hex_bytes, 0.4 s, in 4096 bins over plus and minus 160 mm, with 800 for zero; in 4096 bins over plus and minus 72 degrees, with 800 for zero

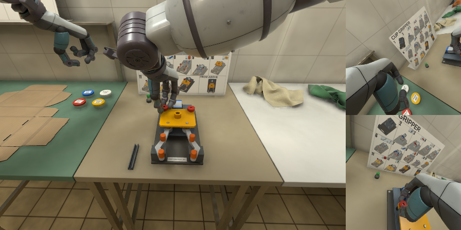R -31 298 456, -2 100 0, 53 1 85, 15, tips 21 39 153, 34 74 154, 8 76 154. L -322 197 565, 0 100 0, -52 0 -85, 8, tips 24 -38 133, 26 -78 136, 8 -54 93. Base. Camera 391, 0 60 80, 100 0 0

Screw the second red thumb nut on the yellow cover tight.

80380A8037F2802D11FEC800800800800800800800800800800800800800800800F01800800800800800800800800800800800800
